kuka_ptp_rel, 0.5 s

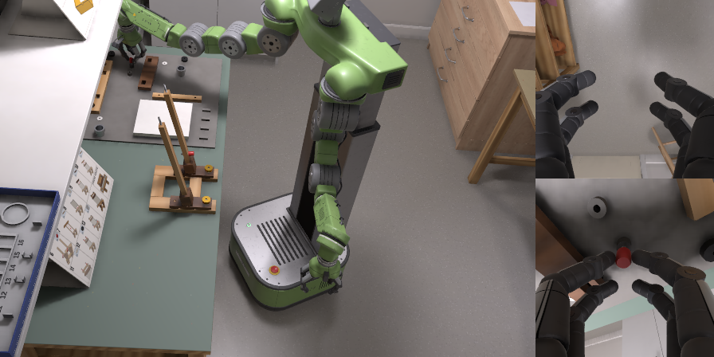R joints 50 62 -5 45 126 129 138, 447 -690 51, -11 -8 -99, 56 -83 0, 15, tips 18 -16 146, 18 15 146, -18 16 146, -18 -16 146. L joints 62 -30 68 74 120 148 30, 241 502 -12, 0 0 -100, -88 47 0, 59, tips 19 38 146, 18 -38 146, -18 -38 146, -18 38 146. Torso joints 625. Base. Camera 945 1208 1579, -36 -55 -76, -89 44 10

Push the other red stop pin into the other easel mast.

R: PTP_REL {A1 0.00, A2 0.03, A3 -0.03, A4 -0.04, A5 0.03, A6 -0.05, A7 0.03}
R: GRIP(16.9)
R: SET_thumb({thumb_x 0.0, thumb_y -2.1, thumb_z 1.1})
R: SET_index({index_x 0.0, index_y 2.6, index_z 0.3})
R: SET_middle({middle_x 0.0, middle_y -5.0, middle_z 0.3})
R: SET_ring({ring_x 0.0, ring_y 6.2, ring_z 0.3})
L: GRIP(59.9)
